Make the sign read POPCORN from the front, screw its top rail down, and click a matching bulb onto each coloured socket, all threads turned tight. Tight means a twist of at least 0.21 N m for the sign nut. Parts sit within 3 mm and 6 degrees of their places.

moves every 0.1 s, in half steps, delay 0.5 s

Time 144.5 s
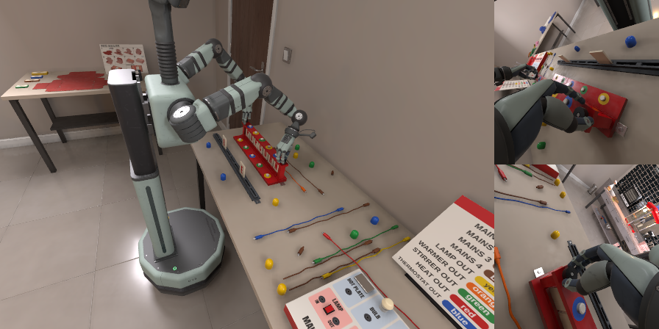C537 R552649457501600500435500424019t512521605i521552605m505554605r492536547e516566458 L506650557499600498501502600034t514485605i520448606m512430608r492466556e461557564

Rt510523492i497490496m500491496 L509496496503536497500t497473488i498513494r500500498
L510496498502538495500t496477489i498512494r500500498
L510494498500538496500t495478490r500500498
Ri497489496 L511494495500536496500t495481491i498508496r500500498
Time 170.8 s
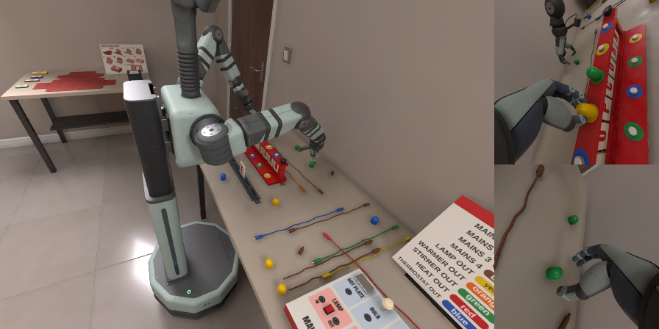C537 R599667491528596496510501599053t513506604i520572605m505572605r492534555e547579425 L523647526501600497404502528015t505477604i520451606m504449604r492463546e464540536

hold
hold
L494514502t506481495i502511496m499507497
L496498502t501500500i499500500m500501500
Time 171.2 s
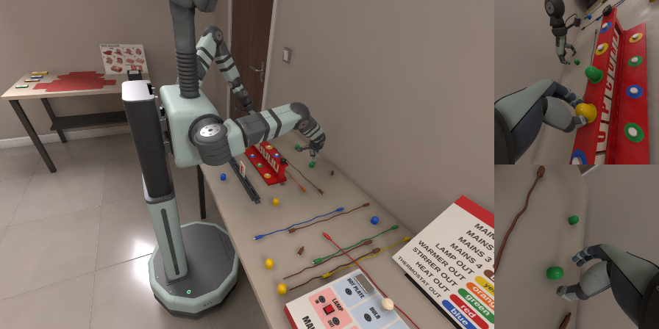C537 R599667491528596496510501599053t513506604i520572605m505572605r492534555e547579425 L523648526502600497404503528017t505479604i515450605m505450604r492463546e464541536

L496498502t500501500i499500500m500500499
L496498500t500501500i498499500m500499500
Lt499500500
Lt499501500i499500500m500498500
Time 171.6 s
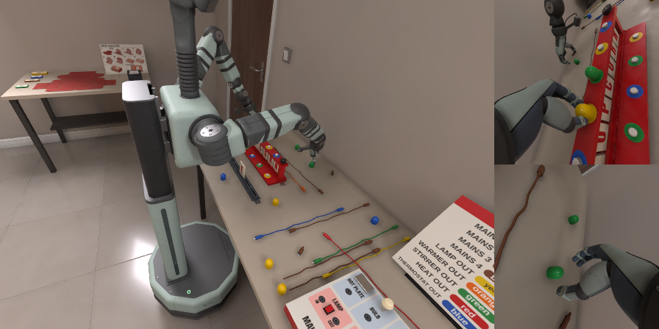C537 R600667491528596496510501599053t513506604i520572605m505572605r492534555e547579425 L523648526501600497404502528017t505479604i516450605m505450604r492463546e464540536

Lt500504500i499496499m501494500
Lt504505500i501490499m501489500r500501504
Lt506506501i503487499m501488501r500503505
Lt506503501i503491500m500492501r500501505
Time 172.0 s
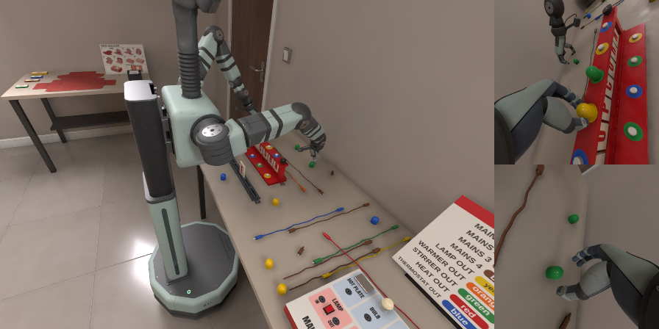C537 R600667491528596496510501599053t513506604i520572605m505572605r492534555e547579425 L523648526500600497404501528021t505481604i515447606m505448605r492463546e464539536

Lt504501500i502496500r500501505
Lt503494500i503501500m500502500r500501505
L497496499502500499500t502492500i502504500m500505500
L497494499504500498500t501494500i502504500m500505500
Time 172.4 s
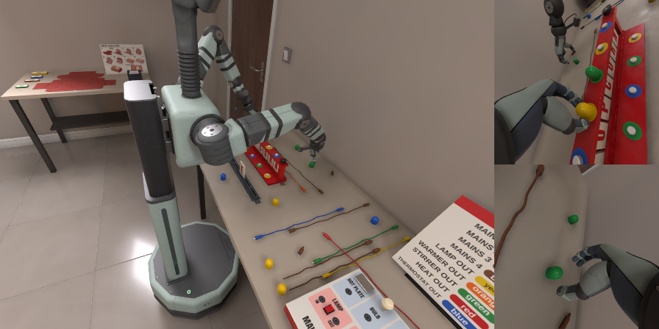C537 R600667491528596496510501599053t513506604i520572605m505572605r492534555e547579425 L523648526500600497404501528034t508486604i516439605m505439605r492465549e464539536

L497494499504500498500t500495500i501504500m500505500
Lt500496500i500504500m500505500
Lt500496500i500505500m500505500
Lt500501500m500505500
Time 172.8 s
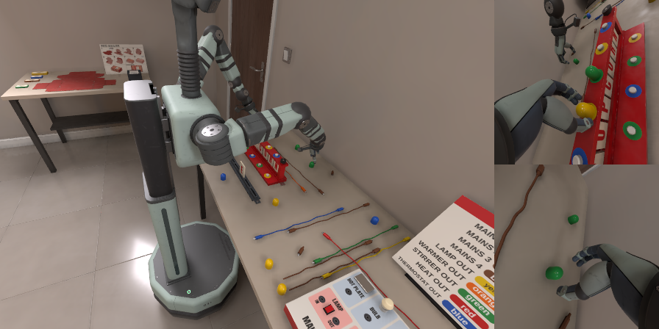C537 R600667491528596496510501599053t513506604i520572605m505572605r492534555e547579425 L523648526500600497404501528034t512483604i519436605m505438605r492466555e463539536

Lt500501500i500504500m500505500
Li500504500m500505500
Li500504500m500500499
Li500505500m500499499
